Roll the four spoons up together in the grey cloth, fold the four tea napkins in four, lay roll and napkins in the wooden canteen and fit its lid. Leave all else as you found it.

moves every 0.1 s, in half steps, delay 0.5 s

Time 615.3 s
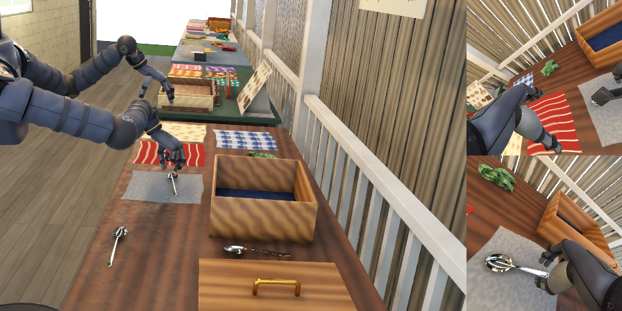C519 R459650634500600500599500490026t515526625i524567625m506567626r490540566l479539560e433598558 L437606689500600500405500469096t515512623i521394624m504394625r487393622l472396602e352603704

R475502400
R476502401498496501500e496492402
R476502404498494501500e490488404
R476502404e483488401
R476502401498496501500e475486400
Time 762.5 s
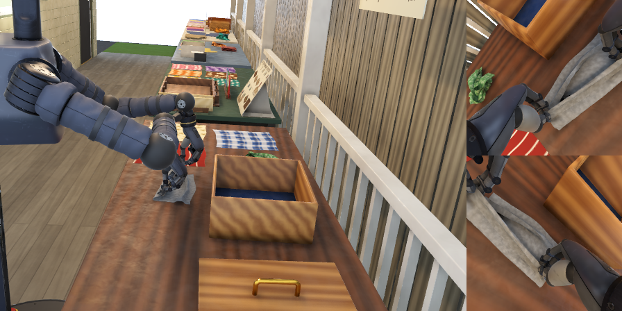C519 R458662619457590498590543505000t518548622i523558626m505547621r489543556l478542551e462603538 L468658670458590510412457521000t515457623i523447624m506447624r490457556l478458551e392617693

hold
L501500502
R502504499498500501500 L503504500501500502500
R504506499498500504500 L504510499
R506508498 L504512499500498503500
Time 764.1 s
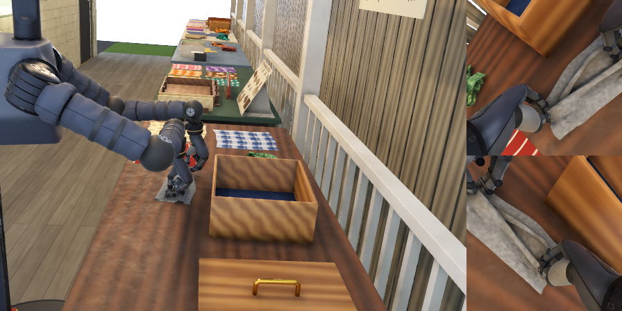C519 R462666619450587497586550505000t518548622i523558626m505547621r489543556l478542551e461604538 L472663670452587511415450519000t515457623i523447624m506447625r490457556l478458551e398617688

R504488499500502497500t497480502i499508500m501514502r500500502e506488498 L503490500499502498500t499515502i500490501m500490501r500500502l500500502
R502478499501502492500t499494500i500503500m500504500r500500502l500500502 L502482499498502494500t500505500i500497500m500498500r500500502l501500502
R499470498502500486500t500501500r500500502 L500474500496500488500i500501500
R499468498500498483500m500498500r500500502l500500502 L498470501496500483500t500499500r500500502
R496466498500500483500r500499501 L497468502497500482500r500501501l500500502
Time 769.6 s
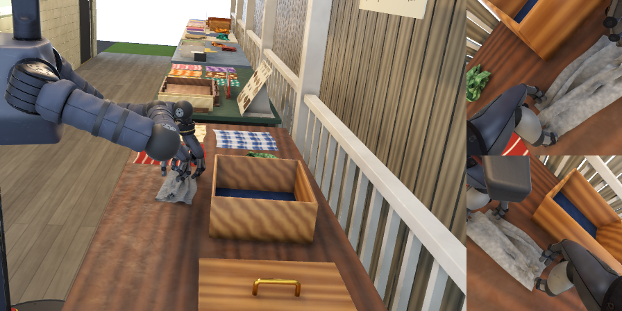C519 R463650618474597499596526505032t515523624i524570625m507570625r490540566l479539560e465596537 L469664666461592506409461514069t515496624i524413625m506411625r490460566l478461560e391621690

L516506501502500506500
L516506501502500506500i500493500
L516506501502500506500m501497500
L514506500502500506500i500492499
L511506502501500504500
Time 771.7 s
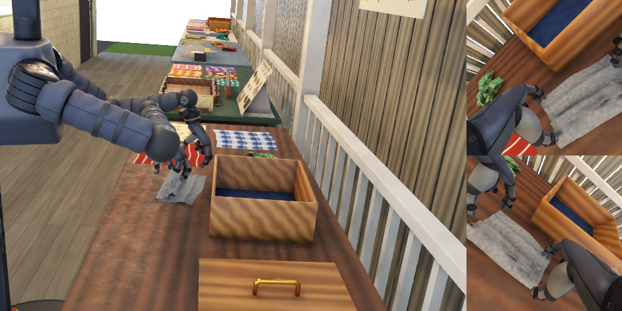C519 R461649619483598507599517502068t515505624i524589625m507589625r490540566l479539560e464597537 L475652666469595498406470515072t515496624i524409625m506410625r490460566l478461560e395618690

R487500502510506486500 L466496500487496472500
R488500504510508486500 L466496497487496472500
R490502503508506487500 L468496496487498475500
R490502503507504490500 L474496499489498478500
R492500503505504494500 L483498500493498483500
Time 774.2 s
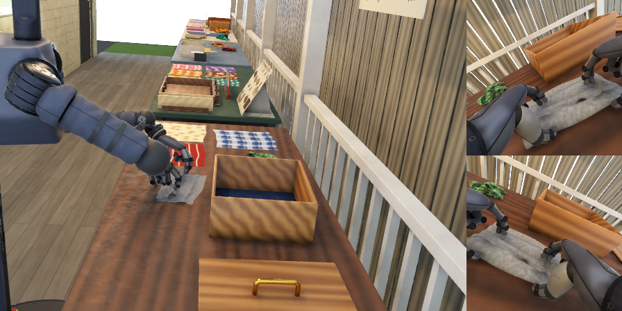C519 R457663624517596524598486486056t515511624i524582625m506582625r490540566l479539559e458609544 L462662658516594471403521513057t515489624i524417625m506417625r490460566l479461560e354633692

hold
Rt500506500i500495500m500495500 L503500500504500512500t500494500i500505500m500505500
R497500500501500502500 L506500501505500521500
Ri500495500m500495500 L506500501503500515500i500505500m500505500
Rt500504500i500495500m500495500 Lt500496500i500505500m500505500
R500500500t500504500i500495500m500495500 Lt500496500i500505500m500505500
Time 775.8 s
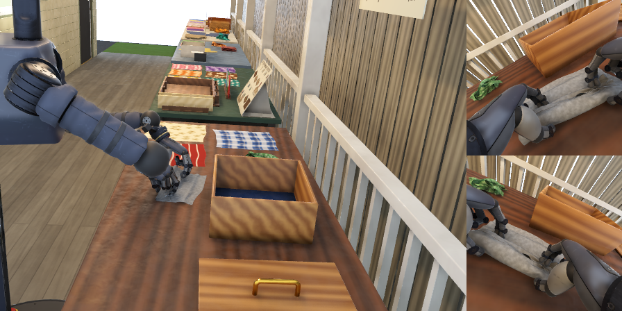C519 R457666625516596524598487486031t515523625i524568625m506569625r490540566l479539559e457610544 L463666658507596473401511513039t515482625i524429625m506427626r490460566l479461560e358633691

Rt499505500i500495500m500495500 Lt500493500i500506500
Rt499506500i500494500m500495500 Lt500493500i500507500
Rt500507499i500493499m500494499
Rt500504499i500492499m500493499 Lt500493498i499506498m500503499
Ri499497499m500493499 Lt501485496i498510496m500507498r500500498l500500498
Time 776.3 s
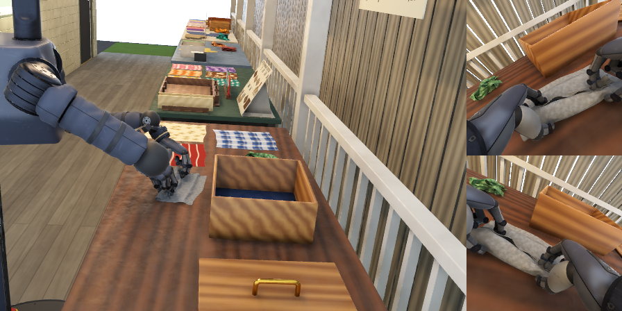C519 R457666625516596524598487486017t516529625i524561625m506561625r490540566l479539559e457610544 L463666658507596473401511513028t515476625i524436626m507431626r490460566l479461560e358633691

Rm500493499 Lt502480495i498512496m500510498r500500497
Lt502479494i498512496l500500497
Rt500512497i499493498m499495497r500500499 Lr500500497
Rt500517495i498490497m499492495r500500497l500500498 Lr500500497l501500498
Rt501521494i498489496m498491494l501500497 Lm500508497l501499498
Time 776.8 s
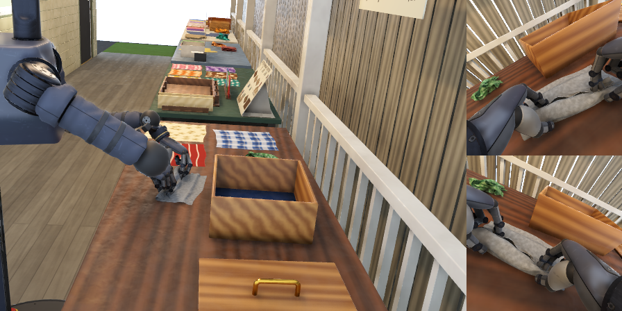C519 R457666624516596524598487486013t516529626i525557627m507557626r490540566l479539559e457610544 L463665658507596473401511513026t515475626i525439627m506431625r490460566l479461560e358632691

Rt500514497i498492498m499494497r500500497 Lr500500497l501499498
Rt500513497r500500497l501500498 Ll500500498
Rl500501498 Lr500499497l500500498
Rr500501498 Ll500500498
Lr500499498l500499498
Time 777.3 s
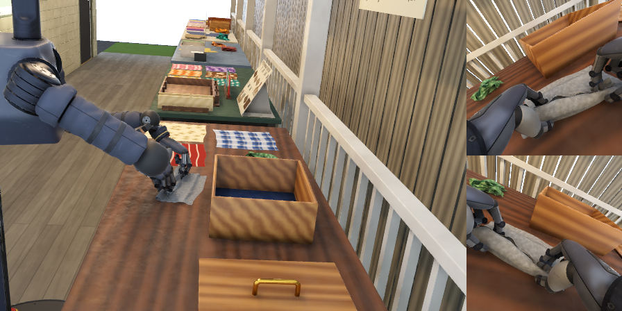C519 R457666624516596524598487486012t516529625i524557626m507555627r490540565l479539559e457610544 L463665658507596473402511513021t515473625i525439626m506433626r490460562l479460556e358632691

R503504500500500510500 L502506499501502512500
R504504499502500520500 L503504498502502520500r499499499l500499499
R509502499504500526500 L508504497504500526500r499499499l500499499
R509502499503500528500 L508504497504500529500
R507502500502500530500e508490477 L506502498502500530500r500499499
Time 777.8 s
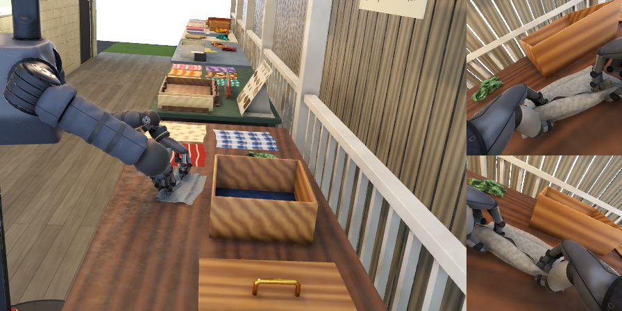C519 R457665624516596524598487486012t516529625i524556627m506555626r490540561l479540555e457610544 L463665658508596473402511513021t515472625i525439626m507433626r490459558l479460553e358633691

R507500500504498529500 L504502499504502529500r500498499
R507498500504498529500 L506502498504502529500
R507500500504500529500 L508500497504500529500
R509500499504500529500i499494498 L509500499504500529500
R509498499503500528500t500508498r500501499 L507500500504500529500
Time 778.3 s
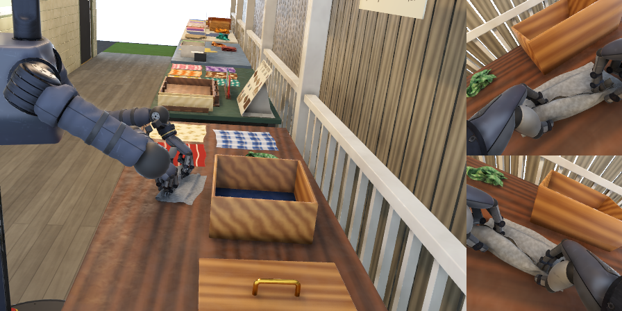C519 R458665624496596527599508486011t516529626i524556627m506554626r490541561l479540555e458609539 L464665658488596475401491513021t515472625i525439626m507434626r490458556l478458551e368631691

R507498500503500528500t500509498i499495498m500497499l500500499 L506498498505500528500
R506498498505500528500t500508498i499496499e502494486 L507498500505502528500m499505498
R508498497505500528500t500510497i499495498m500496498r500501498l500500498 L509498499504502529500
R509498499504500529500t500511496i499493498m499495498l500501498 L508498497504500529500
R506498498504500529500t501513496i499492497m499494498r500501498 L509496499505500528500
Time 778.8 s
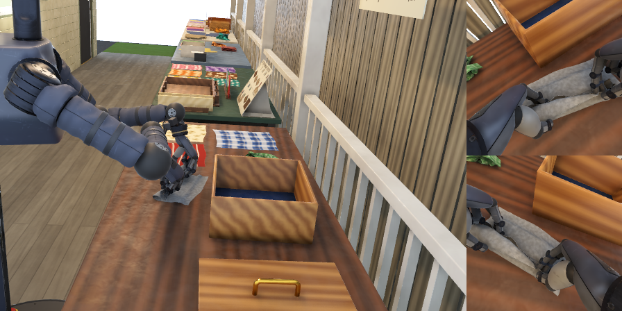C519 R459665624472591530593533487001t516535624i523553626m506551624r490541561l479540555e459608533 L465664658465591478407467513019t515472625i525440626m507435625r490457556l478458551e382627689

R506498498504500526500t501514495m499494497r499501498l500501499 L507496500504500526500
R506498498504500526500m500494497l500500499 L507496500503500528500
R506496498504500529500l500500499 L506498498504500529500
R506496498503500528500r500500499 L506496498504500526500
R504496499503500525500 L504496499505500524500
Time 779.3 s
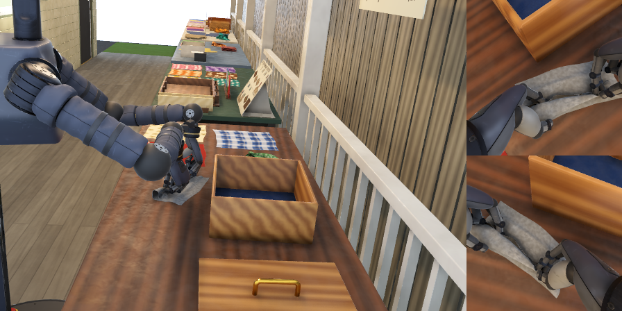C519 R460664624446577534579560489000t516538624i524551626m506550624r490542558l478541553e460607530 L466664658438577482421439511017t515471624i525440626m506436625r490457556l478458551e397621684

R502496499503500515500 L503496500503500515500
hold
R500500500500500500500
R498500501
hold
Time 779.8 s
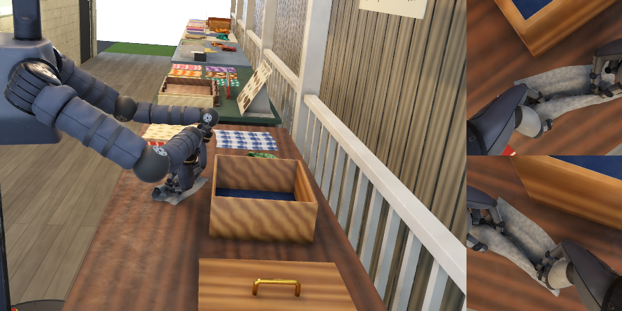C519 R461662624428559536560579491000t516538624i524550625m506549625r490543557l478541551e459608530 L467663657420558485440420509017t515471624i525440626m506437624r490457556l478458551e411613676

hold
hold
hold
hold
hold
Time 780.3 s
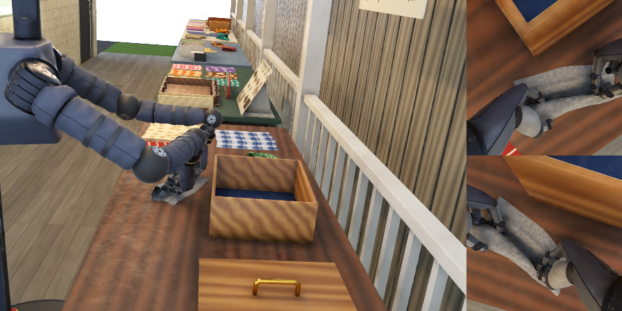C519 R461662624425555537557582492000t516538624i524550625m506549625r490543556l478541551e459609531 L467662657418555485444418508017t515471624i525440626m506437624r490457556l478458551e414610673

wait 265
Rt500506498i499500500m500501500r500500501l501500501
Rt499488501i501517502m500519502r500498503l501498503
Rt499472501i501533501m500533501r500497506l501497505
Rt499469501i500529500r500498507l501498506
Ri498520498m500521499r500499506
Ri498509498m500517500r500500504l500501503
Rm500518500l500500502
Rm500519500
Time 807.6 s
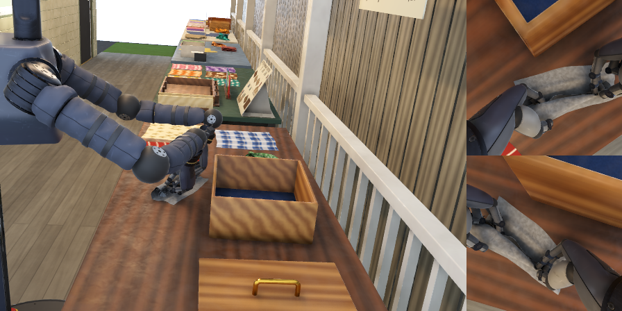C519 R461662624425555537557582492009t515535624i525558627m507559626r490542558l478540553e459609531 L467662657418555485443418508017t515471624i525440626m506437624r490457556l478458551e414611674

Rm500520500
Rm500521500
Rm500522500
Rm500522500 L503500500498500501500
R505508497498500494500m500523500
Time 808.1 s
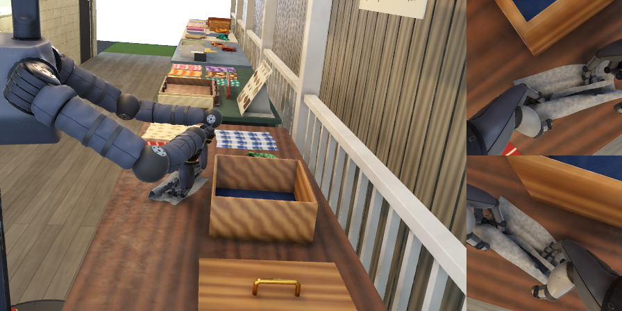C519 R460661624425555537557582492059t515507625i523585625m506577624r490540566l479539559e459609531 L467662657418555485443418508017t515471624i525440626m506437624r490457556l478458551e414610674

R507506495498500484500m500524499
R505502497498502477500m500523499
R503500498497502472500
R502498499497502472500e507486493
R500496500498502470500m499512500
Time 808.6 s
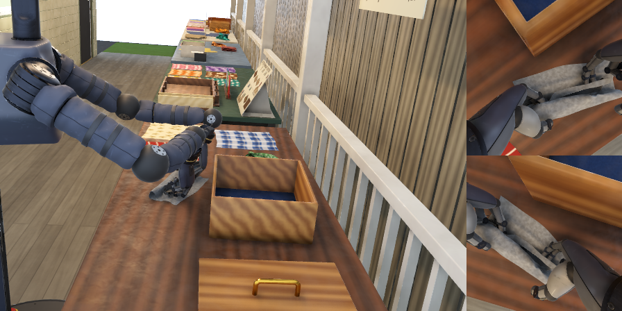C519 R460660624426556537558581492061t515507625i523586625m506580625r490540566l479539560e459608531 L467662657418555485443418508017t515471624i525440626m506437624r490457556l478458551e414610673

R498494501498502470500m499506500
R494490502498504470500m500501501
R491488504499504468500m500490501
R489490505499502468500m501486501
R488490504501502470500m500487500
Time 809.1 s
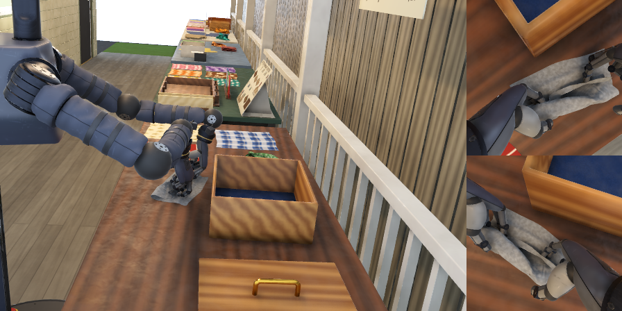C519 R462660624442573536576565490070t515507625i523586625m506598624r490540566l479539560e460606529 L467662657418555485444418508017t515471624i525440626m506437624r490457556l478458551e414610673

R488490504501504470500
R487492507498504470500e501498526
R486492508498504470500e501498529
R487492507499502468500m500499500e498502528
R486496505498502470500e496506532 Le500496507
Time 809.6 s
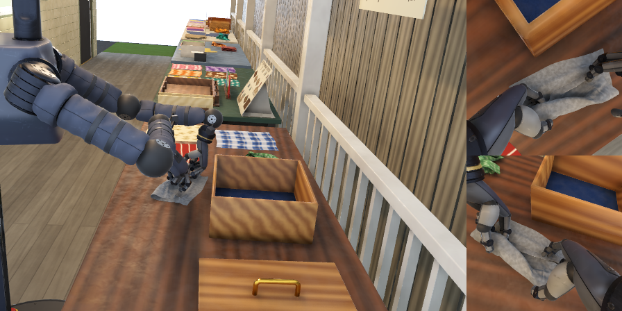C519 R461658625468587536591539487067t515507625i523586625m506592626r490540566l479539560e461604530 L467662657418555485444418508017t515471624i525440626m506437624r490457556l478458551e414610673

R486496505498502470500e494508536
R485498506497502468500e492508537
R485500506496502471500e491508539
R486500505499502474500e490506534
R490500503498502484500
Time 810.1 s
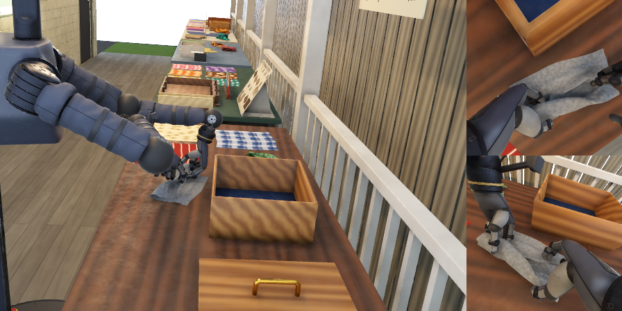C519 R458656627496593536598510484064t515507625i523586625m506587625r490540566l479539560e461605536 L467662657418555485444418508017t515471624i525440626m506437624r490457556l478458551e414610673

hold
R500500500500500500500
hold
R502500499t500497500i500503500m500503500
R506504498498498504500t500489500i500512500m500512500
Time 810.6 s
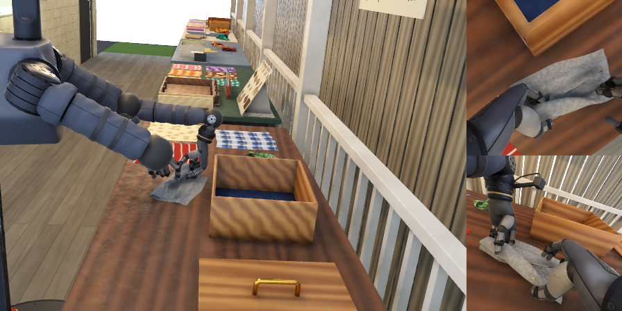C519 R456655628522591534597483482064t515507625i523586625m506586625r490540566l479539560e459607546 L467662658418555485444418508017t515471624i525440626m506437624r490457556l478458551e415610674

R512510496494498509500t500487500i500513500m500513500
R517514493492496513500
R518514494492496513500
R517514496494496512500
R512514496494498509500
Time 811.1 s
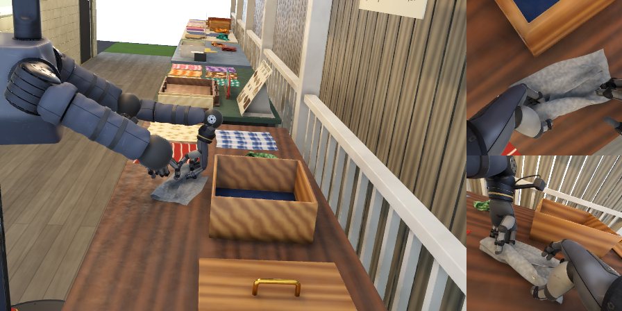C519 R456655628522592534597483482067t515506625i523587625m506588625r490540566l479539560e459607547 L467662657418555485444418508017t515471624i525440626m506437624r490457556l478458551e415610674

R508516497496498508500
R503518498
R502518499500500503500
R502518499498500501500
R502516499498500501500e500500503
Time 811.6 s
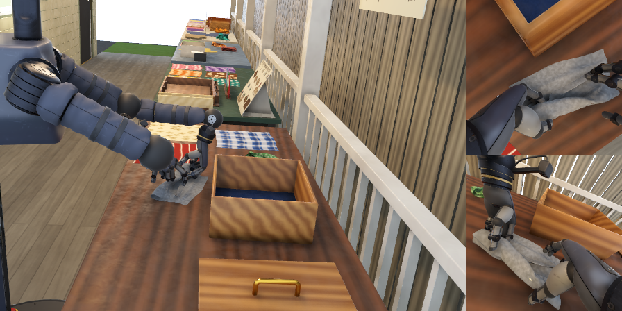C519 R460659627511595528599493486091t515494625i523599625m506599625r490540566l479539560e460606543 L467662657418555485444418508017t515471624i525440626m506437624r490457556l478458551e415610674

R500514500
R500508500498500501500
hold
hold
R499500498502500503500t500501500i500497500m500497500
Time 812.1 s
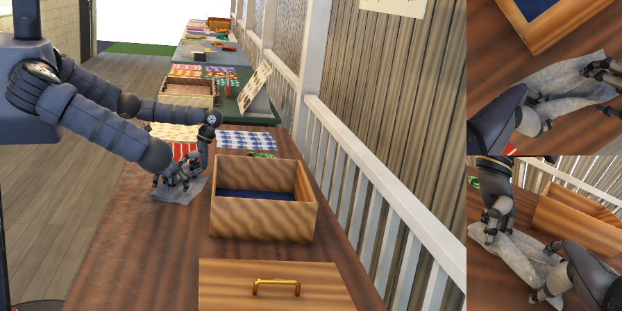C519 R461664626507596526599496487091t515494625i523599625m506599625r490540566l479539560e459607542 L467662657418555485444418508017t515471624i525440626m506437624r490457556l478458551e415610674

R497500500502502506500t500504500i500494500m500495500 L499498498t502481495i497512496m500505498
R500500500501502504500m500495500 Lt502481494i497513496
R500500500501500502500i500494500m500495500
Rt500503499i500494500m500495500 Lt502481494m500506498
Rt500503500i500494500m500495500
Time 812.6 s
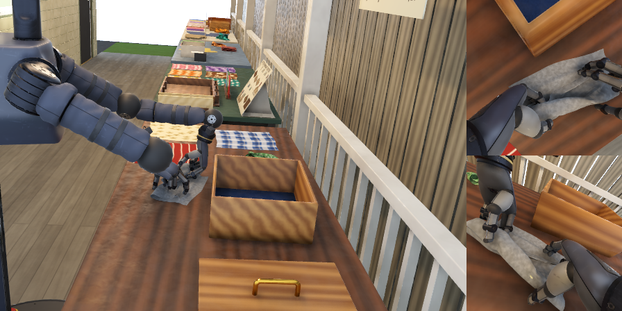C519 R461666626506597525599497487091t515494625i523599625m506599625r490540566l479539560e459607543 L467662657418555485444418508017t515471624i525440626m506437624r490457556l478458551e415610674

Rt500504500i500494500m500495500
Rt500505500i500494500m500495500
Ri500494500m500495500 Le499496508
Rt500504500i500495500m500495500
R500500500t500505500i500495500m500495500 L498498501502498499500
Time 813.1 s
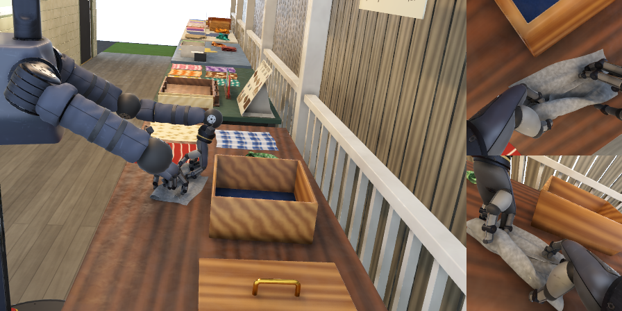C519 R461666626504596526599500486078t515498625i523591625m506592625r490540566l479539560e459607542 L467662657418555485444418508017t514470624i524440627m506436624r490457556l478458551e414610674

Rt500505500i500495500m500495500
Ri500495500m500495500 L498500501500496500500
R497500500t500505500i500495500m500495500
Rt500505500i500496500m500495500 L500500500498496501500
Rt500505500i500495500m500495500 L500498500498494501500
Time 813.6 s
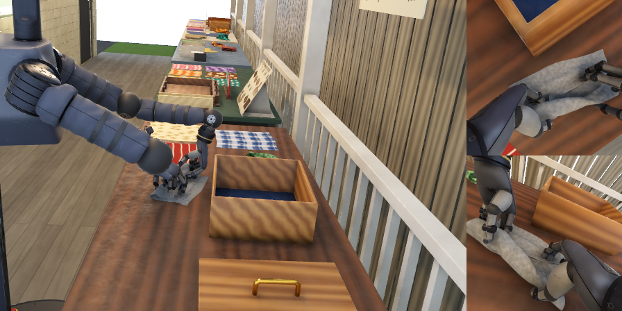C519 R461666626504596526599500486063t515504624i523581625m506584625r490540566l479539560e459607542 L467662657418555485443418508017t514470624i524440627m506436625r490457556l478458551e414609675

Rt500505500i500496500m500495500 L497498500500494500500
Rt500505500i501496500m500495500 L497498500500494500500
R498498501t500505500i501496500m500495500 L498500501500494500500
Rt500505500i500496500m500495500 L498500501500494500500
R497500500499500498500t500505500i500496500m500495500 L498500501500494500500
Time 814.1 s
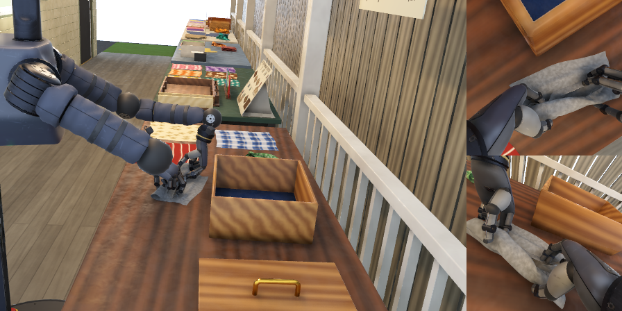C519 R460666626504596526599500486051t515510624i523574625m506577625r490540566l479539560e459608542 L467662657419555482443418506017t514470624i524440627m506436625r490457556l478458551e414610676

R497500500498500494500t500505500i500495500m500495500 L498498501500496500500
R497500500499500488500t500505500m500495500 L500498500500496500500
R497500500500500486500t500505500i500495500m500495500 L500498500500496500500
R496500501498500484500t500506500i500495500m500495500 L500498500500496500500
R496498501497500482500t500506500i500495500m500495500e497498520 L498498501500496500500
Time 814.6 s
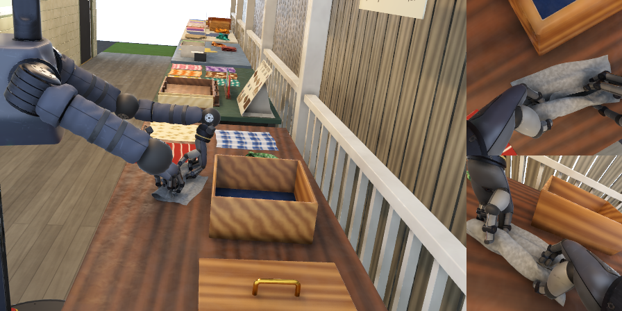C519 R460666626504596526599500486036t515518624i524567625m506569625r490540566l479539560e459608542 L466662657420555477443418502017t514470624i524440627m506436625r490457556l478458551e412611677

R496500501497500482500t500506500i500495500m500495500
R497500500498500484500t500506500i500495500m500495500
R497500500499500488500t500506500i500494500m500495500
R500498500500500493500t500506500i499494500m500495500
Rt500507499i499493499m500495499
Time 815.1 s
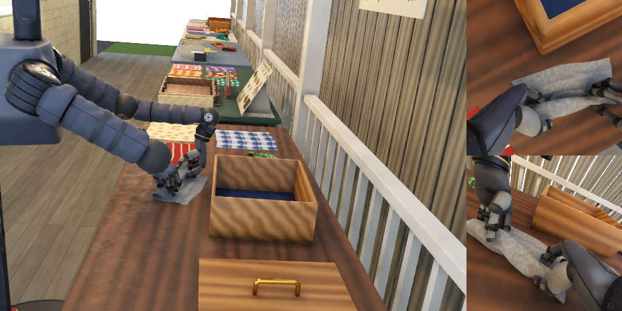C519 R460666626514596525598489486023t515524625i524561625m506562625r490540566l479539560e458609545 L466662657421556474442418500017t514470624i524439627m506436625r490457556l478458551e411611678

R498500501499500498500t500507500i499492499m500495500
Rt499508500i499494499m500495500
Rt499502499i499496499m500495500
Rt500509498i498492498m500498499
Rt501517495i497487496m500495497r500500498l500501498
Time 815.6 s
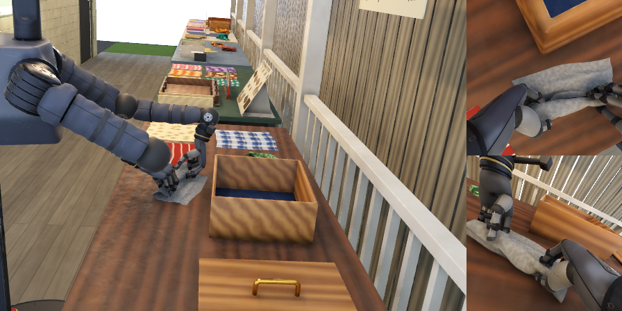C519 R460666626526594523596476486009t515531625i524556627m506554626r490540566l479539560e457609548 L466662657421556473442418499017t513470624i524440627m506436625r490457556l478458551e411611678

Rt502524493i497486495m499493496r500500497l501500497
Rt502525491i496485494m499493496l501501497
Rt501524492r500500497l501501497
Rt501524492r500500497
Rl500500498
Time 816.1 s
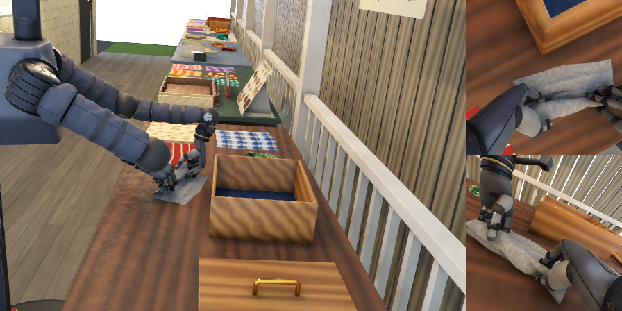C519 R460666626527594523596476486005t515531626i525554627m506548625r490540566l479539560e457609549 L466662657421556474442418499017t513470624i524440627m506436625r490457556l478458551e411611678

Rr500500497l500500498
Rl500500498 L500498497500500497500t502492497i499503498m500499499r500501502l500501501
Rr500501497l500501498 L500498497500500493500t502511501i501484500m500485501r500501504l501502503
Rl500501498 L502498499499500488500t502525500i501477500m500479501r500504507l501502507
Rr500501498 L503498500499502488500t501529500i499471498m500476500r500502508l500501504
Rr500501498 L506498501501502487500t500519500i499482499m500481500
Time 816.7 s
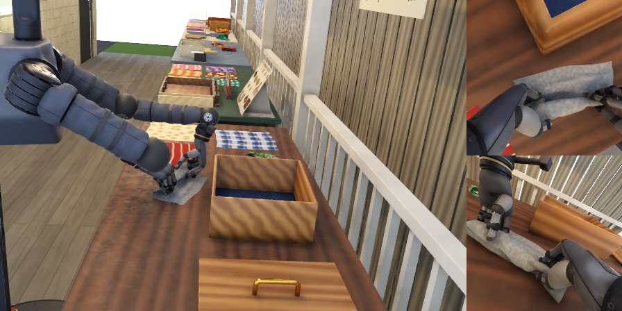C519 R460666626527594523596476486000t516535625i526555627m505545623r490540561l479540555e457609549 L466662658421556473442418499017t513470624i524440627m506436625r490457556l478458551e411611678

R502500499l500501499 L508502501501502487500m500482500l500500502
Rr500501499 L508504501501504487500m499484499r500500502
Ri496489496r499502499 L508504501500504486500i500497500m499485499r500500501
L507504503498504487500m499485499l500500501e488502514
L505504504499504488500m500486500
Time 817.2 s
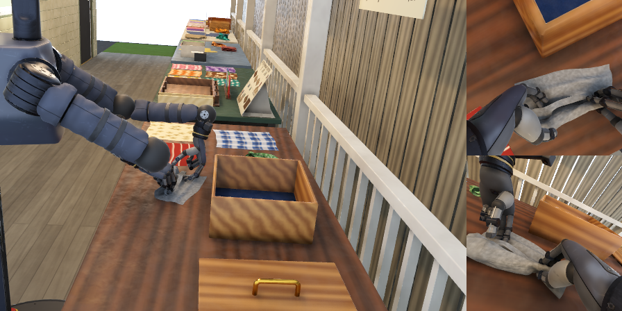C519 R459666626527594523596476486000t517538625i525550626m505546624r490541557l478541552e457609549 L467661657426562474436424500061t515493625i524414626m507421625r490460564l478460557e409613680

L502502503500504486500m500487500l501500501
L500502503498504484500i500501499m500488500
L497504502498504484500i500501500
L495502503499506481500
L489504505499506481500m500494500
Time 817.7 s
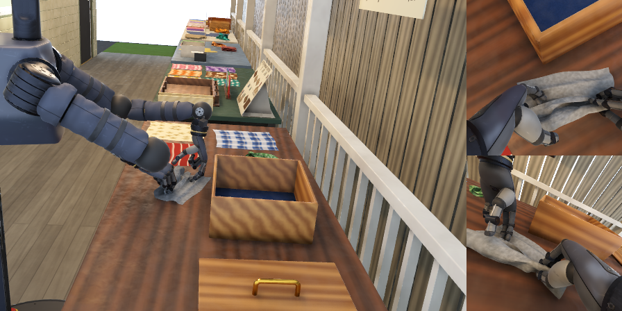C519 R459666626527594523596476486000t517538625i524551626m505546624r490543556l478542551e457609549 L469661657434572476426433502072t515497625i524409626m506411624r490460566l478460559e405614683

L486504505498504480500m500496501
L485506503498504477500m500499501
L483506504497504472500m500502501
L483506504496504471500m500504501
L483506504496504471500m500506501
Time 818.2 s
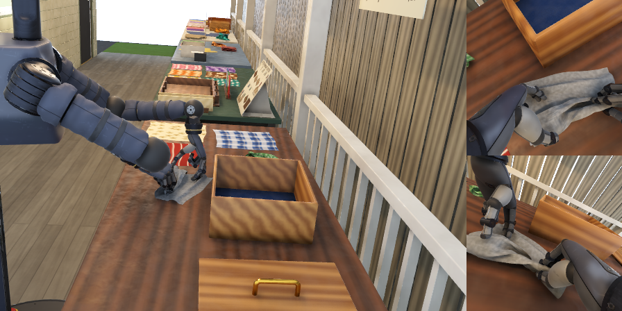C519 R460666626527594523596476486000t517538625i524551626m505546624r489543556l478542551e457609549 L469661658446582478416447507076t515497625i524410626m506403624r490460566l479460559e398617688

L485508503496504471500m500506500
L490510503495504469500
L491510501496502471500m500503499
L492510503496502474500
L494508502495502479500
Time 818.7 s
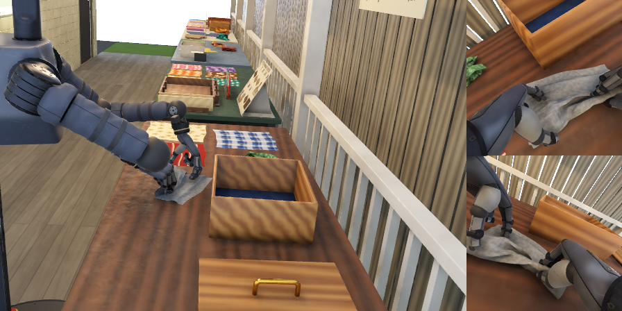C519 R460666626527594523596476486000t517538625i524551626m505546624r489543556l478542551e457609549 L466663659468592478405470511075t515497625i524410626m506404626r490460566l479460559e384622694

L496506501497500485500
hold
hold
hold
hold
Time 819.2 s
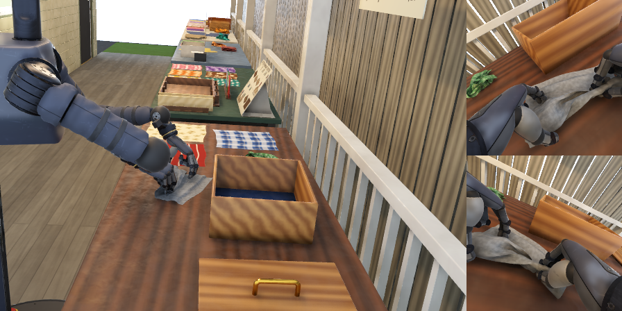C519 R460666626527594523596476486000t517538625i524551626m505546624r489543556l478542551e457609549 L464665660493597475401497515072t515497625i524410626m506410625r490460566l479460559e368626697

hold
L500494500500500493500t500494499i500507499m500508500
L502486499499500488500t500490499i500511499m500512500
L499480498498500484500t500490500i500511500m500512500
L497476500497500482500t500488500i500512500m500511500
L494474499497500482500t500489500i500505500m500505500
L493478500497498482500i500505500m500505500
